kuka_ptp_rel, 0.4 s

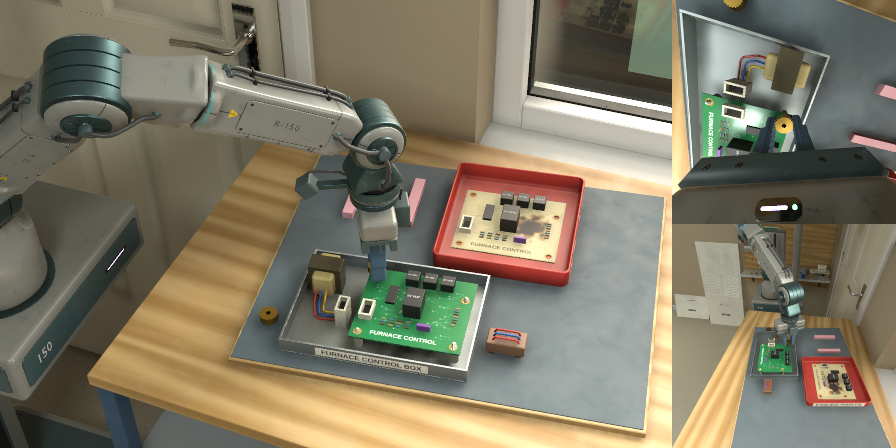R joints 14 42 44 91 -33 61 -166, 593 151 57, 0 0 -100, -44 90 0, 24. Torso joints 512. Base. Camera 999 -872 1122, -31 68 -67, 93 37 -5

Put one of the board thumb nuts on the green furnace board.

PTP_REL {A1 -6.15, A2 -3.35, A3 -10.10, A4 0.37, A5 7.72, A6 -3.13, A7 38.85}
GRIP(17.8)
